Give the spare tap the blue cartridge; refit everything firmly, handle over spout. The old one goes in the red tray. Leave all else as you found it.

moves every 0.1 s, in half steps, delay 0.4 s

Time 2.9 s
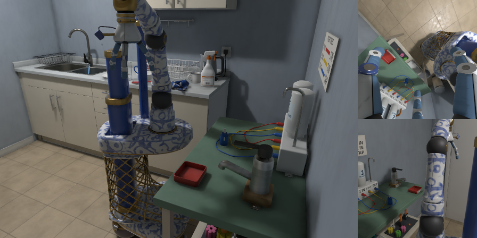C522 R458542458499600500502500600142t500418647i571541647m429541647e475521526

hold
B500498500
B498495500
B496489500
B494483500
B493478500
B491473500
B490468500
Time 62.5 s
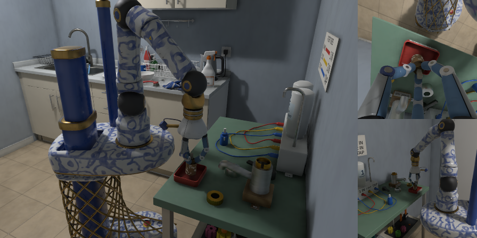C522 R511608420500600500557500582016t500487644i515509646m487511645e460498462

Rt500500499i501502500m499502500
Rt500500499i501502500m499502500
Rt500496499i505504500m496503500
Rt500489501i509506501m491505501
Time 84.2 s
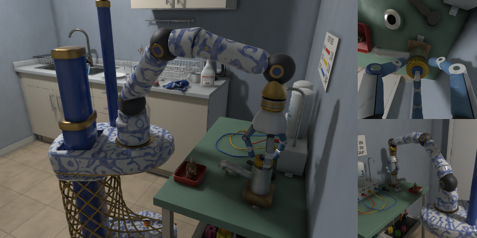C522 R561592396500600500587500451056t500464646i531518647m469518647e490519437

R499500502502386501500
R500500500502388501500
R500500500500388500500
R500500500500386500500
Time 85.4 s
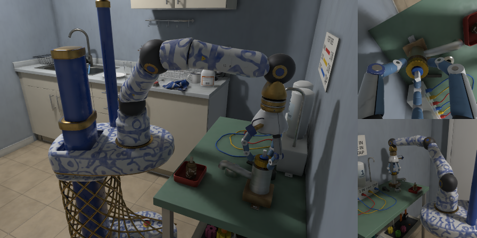C522 R561592397500600500462500592048t500468646i527516647m473516647e485526426

R500500500500610500500t500532484i460477472m540476472e504486514
R500498500500614500500t500538477i455474462m545472461
R500498500500614500500t500535480i457477467m541473466
R500496500500612500500t500532482i459479470m538474470
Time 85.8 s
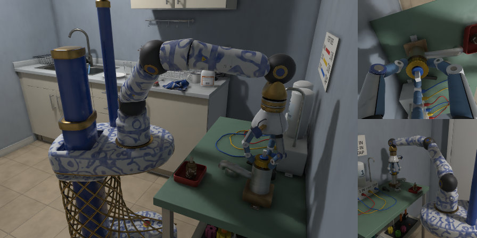C522 R561592397500600500482500598044t500470646i526514646m475516647e485525427

R500496500500612500500t500530484i460480472m537474472
R500496500500614500500i461480473m536475473e510492515
R500496500499614502500t500530485
R500496500500612500500m536475473
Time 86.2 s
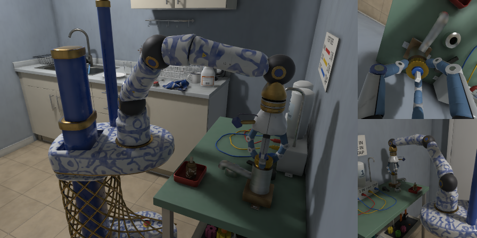C522 R561592396500600500561500579041t500471645i525514646m476516646e487522430

R500496500500612500500i462480474
R500496500500614500500
R500496500500614500500
R500496500500614500500e509496513
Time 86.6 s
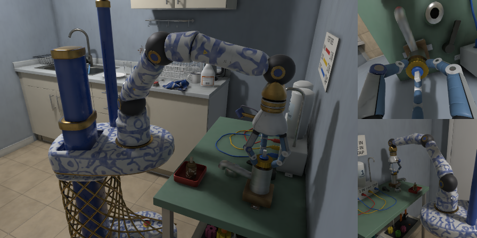C522 R561592397500600500600500509041t500471646i525514646m476516646e489520434

R500496500502614501500t500529485i462481474m535475474
R500496500502612501500
R500496500499612502500
R498496499499612502500
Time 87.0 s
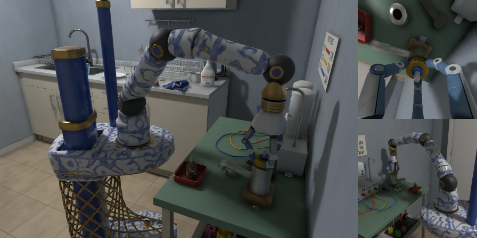C522 R561592396500600500573500432041t500471646i525514646m476516646e491519438

R498496501500614500500t500530485i462480474m537475473
R498496501500614500500t500531484m537474472e507494512
R499496502500614500500
R499496502500612500500
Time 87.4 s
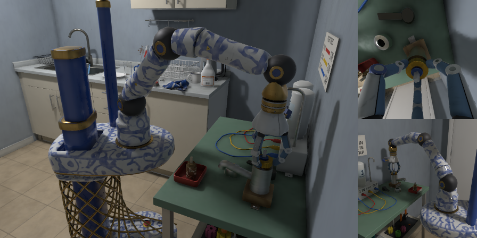C522 R561592396500600500499500400041t500471646i524514646m475515646e494518442

R499496502500612500500
R499496502500614500500
R499496502502614501500
R499496502502606501500
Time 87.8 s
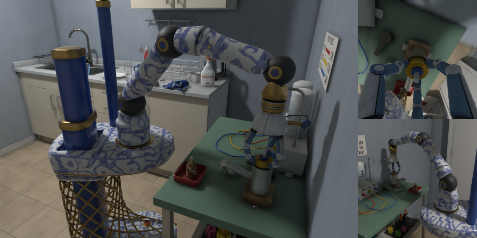C522 R561592396500600500426500433041t500471646i524514646m475515646e496517445

R499496502500568500500
hold
hold
hold
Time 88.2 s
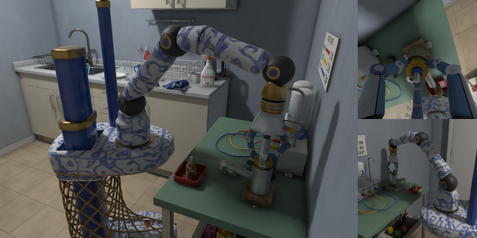C522 R561592396500600500400500508041t500471646i524514646m475515646e499517448

Rt500516494i479489490m521486490
R501498502500500500500t500499500i499500500m501500500
Ri501500500m499500500
R501498502500492500500t500499500i501500500m499500500e496502493
R500500500500452500500t500499500i500500499m499500500e491502487
R500500500500410500500t500498500i500500499m498501500
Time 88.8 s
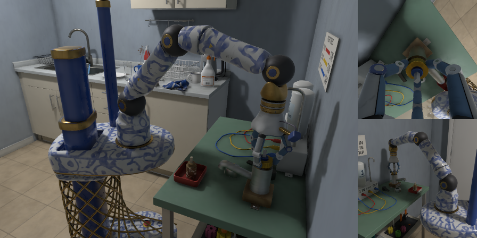C522 R560592396500600500402500520042t500471646i524515646m474515647e499517449

R500500500500392500500t500496500i502501500m497502500
R500500500500388500500t500498500i502501500
R500500500501386498500
R498500499501386498500i502501500
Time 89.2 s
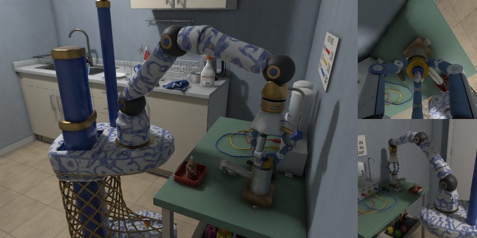C522 R561592396500600500400500497048t500468646i527517646m473516647e498517447

R498500499500388500500t500499500e485502479
R500500500500388500500i502500500m499500499
R500500500500388500500
R500500500500388500500m499500500
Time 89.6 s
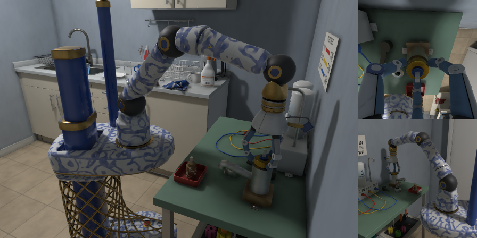C522 R561592397500600500435500424053t500466646i529518646m470518647e495517444

R500498500501386498500
R500498500501386498500
R500500500500388500500e487508480
R500500500500388500500
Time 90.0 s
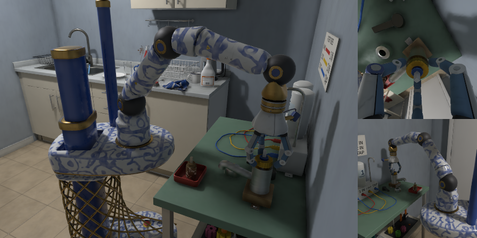C522 R561592397500600500512500401055t500465646i531518646m469518646e493518441

R499500498500386500500
R500498500500388500500
R499500502500388500500
R500500500500388500500e488510478
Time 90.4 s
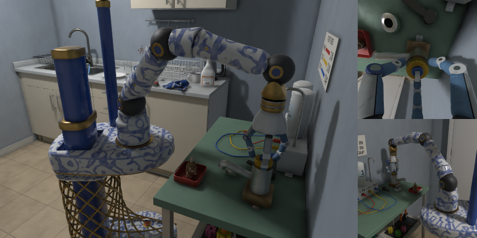C522 R561592396500600500582500442055t500465646i531518646m469518647e490519437

R500500500500386500500
R500500500500386500500
R500500500500388500500
R500498500500388500500
